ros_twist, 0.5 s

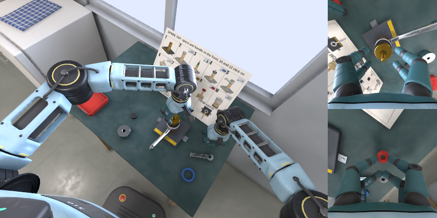R 523 -208 41, -1 0 -100, 30 -95 0, 19, tips 19 -17 131, 19 19 131, -19 7 127, -19 -8 127. L 513 -29 144, -1 0 -100, -77 63 1, 52, tips 19 34 131, 19 -34 131, -19 -34 131, -19 33 131. Base. Camera 193 -96 757, 46 17 -87, 43 -90 5

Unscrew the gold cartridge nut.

right_twist: {linear: {x: -0.001, y: 0.000, z: 0.000}, angular: {x: 0.00, y: 0.00, z: 0.00}}
right_gripper: {position: 0.006}
right_thumb: {thumb_x: 0.000, thumb_y: -0.007, thumb_z: 0.004}
right_index: {index_x: 0.000, index_y: 0.010, index_z: 0.004}
right_middle: {middle_x: 0.000, middle_y: 0.011, middle_z: 0.004}
right_ring: {ring_x: 0.000, ring_y: -0.011, ring_z: 0.004}
left_twist: {linear: {x: 0.000, y: -0.001, z: -0.003}, angular: {x: 0.00, y: 0.00, z: 0.00}}
left_gripper: {position: 0.052}
left_thumb: {thumb_x: 0.000, thumb_y: 0.000, thumb_z: 0.000}
left_index: {index_x: 0.000, index_y: 0.000, index_z: 0.000}
left_middle: {middle_x: 0.000, middle_y: 0.000, middle_z: 0.000}
left_ring: {ring_x: 0.000, ring_y: 0.000, ring_z: 0.000}
cmd_vel: {linear: {x: 0.000, y: 0.000}, angular: {z: 0.000}}
